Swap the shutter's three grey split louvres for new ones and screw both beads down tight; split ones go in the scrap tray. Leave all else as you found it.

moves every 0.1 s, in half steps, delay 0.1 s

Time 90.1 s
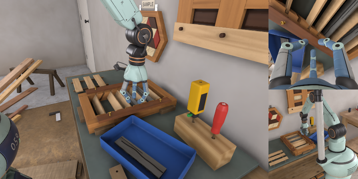C528 R500582388492600497586508550033t500476647i521512647m479512647e451458360

R508522593494508511500
R513528587497506505500
R514530574
R512526561
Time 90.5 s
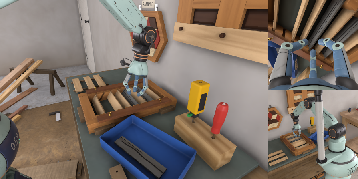C528 R501587409484598492589518543033t500476647i521512647m479512647e454473373

R508518543
R505508519
hold
hold
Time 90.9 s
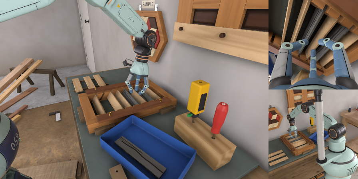C528 R502590418484598492589518543033t500476647i521512647m479512647e455482378

hold
hold
hold
hold
R492510498499500502500
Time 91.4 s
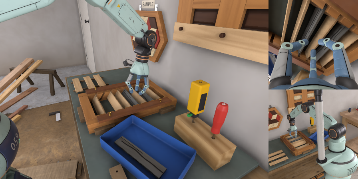C528 R503590418485599492589517543033t500476647i521512647m479512647e455482378

R485522494
R482528492
R482528492
R483524493
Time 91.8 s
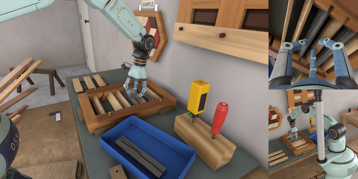C528 R499595417484598492589518543033t500476647i521512647m479512647e455482378

R487520495
R493510496
hold
R500500500
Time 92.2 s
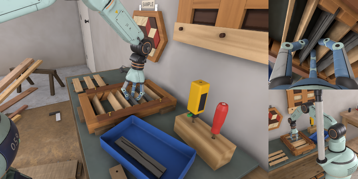C528 R497599416484598492589518543033t500476647i521512647m479512647e455482378

hold
Rt500508501i495497501m506497501
Rt500507502
Rt500508501i494497500m506497500
Rt500510499i493496499m506497499
Rt500512498
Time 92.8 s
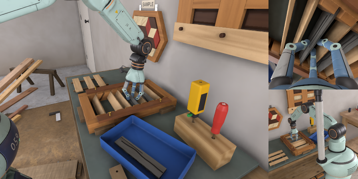C528 R497598416484598492589518543022t500481649i517510648m484509648e455482378

Rt500513496m503498499
Rt500515494
Rt500518491i498498499m502498499
Rt500520489i497497498m503496498
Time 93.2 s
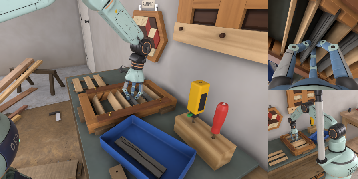C528 R496598416483598492589519542014t500485649i513508647m487508647e454482378

Rt500521488i496496497m503495497
Rt500520488i496494497m503493497
Rt500520488i496492497m503491496
Ri497490497m503489496
hold
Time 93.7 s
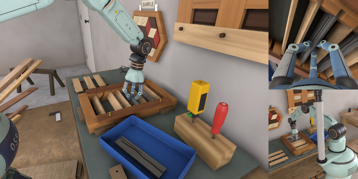C528 R496598415483598491589519542011t500488647i511508647m488508646e455482378

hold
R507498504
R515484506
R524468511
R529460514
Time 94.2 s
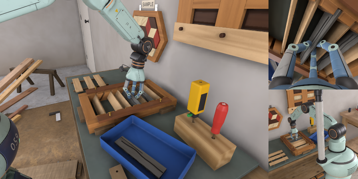C528 R498596416483598491589519543011t500488647i512508647m488508646e455482378

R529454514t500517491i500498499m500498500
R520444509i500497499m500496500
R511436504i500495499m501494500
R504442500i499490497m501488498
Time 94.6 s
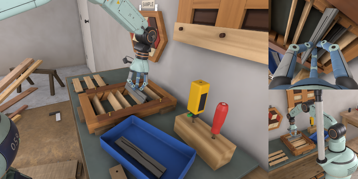C528 R502585418484598492589518543011t500492645i512511647m488512648e454480377

R498458499i497487496m504487496
R498476499t500513492i495486495m505486494
hold
hold
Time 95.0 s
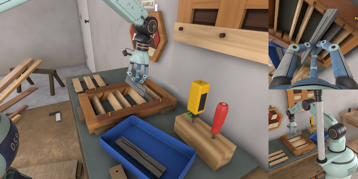C528 R502578418484598492589518543010t500491645i512510647m488510647e452474376

hold
hold
R495500477
R490500449
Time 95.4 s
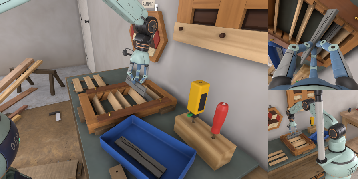C528 R502578418484598492589518543010t500491646i512509647m488509647e452474376

R484498425
R481498410
R479498402
R480500400
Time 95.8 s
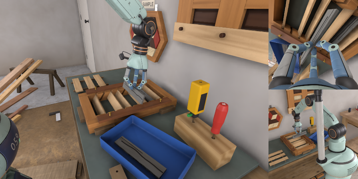C528 R499578400484598492589518542010t500490646i512509647m488509647e451465368

R484500400501498498500
R489498400503494495500
R500498402509488489500
R511500406512484482500
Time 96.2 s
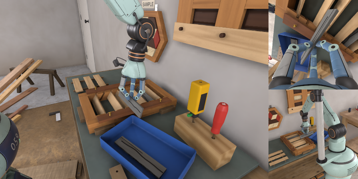C528 R497578378488599494588514546010t500490646i512509647m488509647e450455357

R519500417513482480500
R523500426514480478500
R524500431517480477500
R524500431517480477500
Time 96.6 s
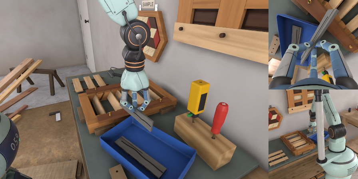C528 R502578361503600505581494558010t500490646i512509647m488509647e447447345

R525500429517480477500
R525504429517480477500
R526522437514480478500
R525542450512482482500
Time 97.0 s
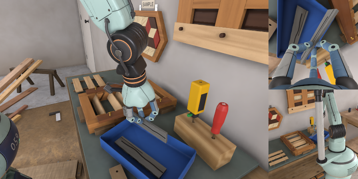C528 R508578346518596520569473567010t500490646i512509647m488509647e448445333

R520558472507490488500
R514564492
R510560503
R506550506
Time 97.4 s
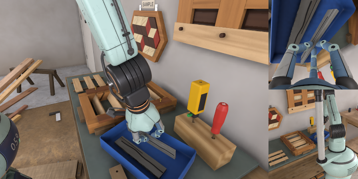C528 R512591341523594525563466570010t500490646i512509647m488509647e456453328

R503526504
hold
R500500500
hold
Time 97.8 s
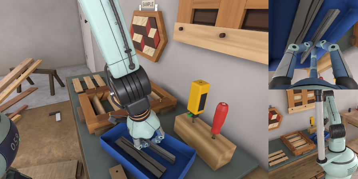C528 R512596341523594525563466570010t500490646i512509647m488509647e460458328

Rt500511494i500498500m500498500
R500500500t500504498i500499500m500499500
R496500498t500499500i501500500m499500500
R489498494t500496500i503500499m497500499
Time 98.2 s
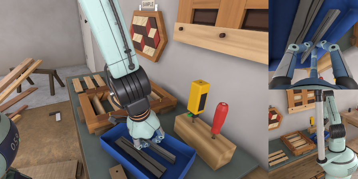C528 R512596341523594525563466570012t500490646i512511647m488511648e460458328

R483494493t500495500i505501499m495501499
R483478493t500487500i511504500m490504499
R485462494t500488500i508503500m492502500
R488450498t500492500i505501500m496501500
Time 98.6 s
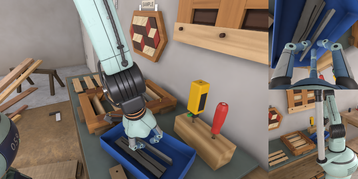C528 R509593340523594525563466570026t500481646i518512646m482512646e458456327

R493444508499502502500i501499500
R497450539496506507500
R502464572492510514500
R509482592490514515500
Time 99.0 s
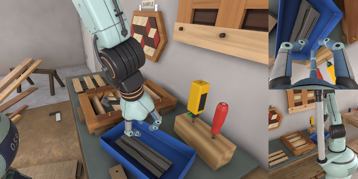C528 R507582345521595522566469569032t500476646i521512646m479512646e451447330

R510498602487518516500
R511506604489518517500
R512504603489518517500t500500501
R512504603489518517500
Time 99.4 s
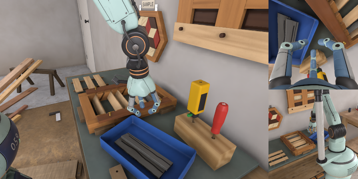C528 R509581367511599512577484562032t500476646i521512646m479512646e450449343

R512504603490518515500
R511504604490518515500
R511506604488518514500
R513508601491516513500
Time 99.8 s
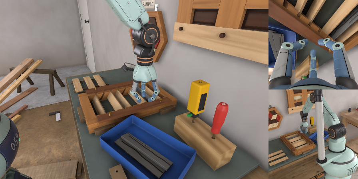C528 R511582390501600502585498552032t500476647i521512646m479512646e453459357

R517510598493514512500
R520514591495510509500
R526520585497506505500
R529524580
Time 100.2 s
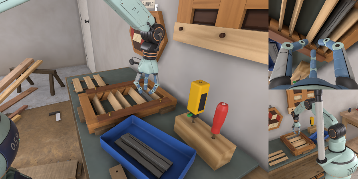C528 R514585410492600496589509544032t500476647i521512646m479512646e456474370

R530526574
R527522563501500498500
R521518548
R513508526
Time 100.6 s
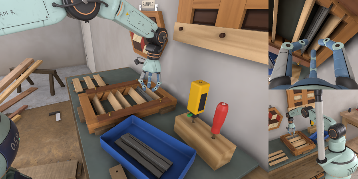C528 R519590425491600495590510543032t500476647i521512646m479512646e459495378

hold
hold
R500500500
hold
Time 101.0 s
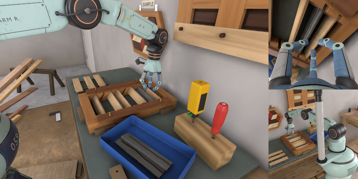C528 R520590427492600496590509543032t500476647i521512646m479512646e459501380

hold
R493512496
R486524492497500501500
R483528493
R483526493
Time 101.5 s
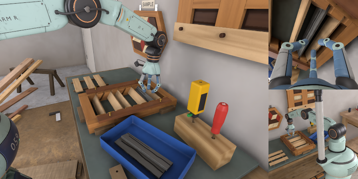C528 R518594426492600495590510543032t500476647i521512646m479512646e459500380

R484524491
R486520492
R493512496
hold
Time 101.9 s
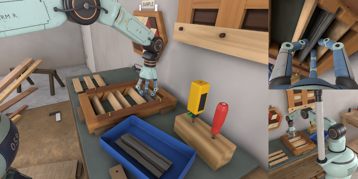C528 R515598425492600495590510543032t500476647i521512646m479512646e459498380

R500500500
hold
Rt500508501i495497501m505497501
Rt500507501
Rt500508501i495497501m505497501
Rt500510499i494496499m506496499
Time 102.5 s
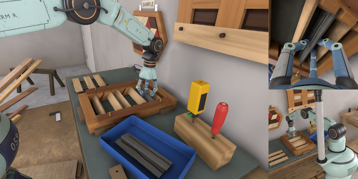C528 R515599425492600495590510543025t500480648i518510647m482511647e458498380

Rt500511498i495497499
Rt500513497
Rt500513496i497499499m503498499
Ri496497499m504497499
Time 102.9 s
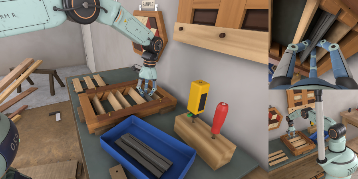C528 R515598424491599495590510543015t500484650i513508647m487509647e458498380

Ri495496498m505495498
Ri494494498m506493498
Ri494493497m506492497
Ri495493496m505491496
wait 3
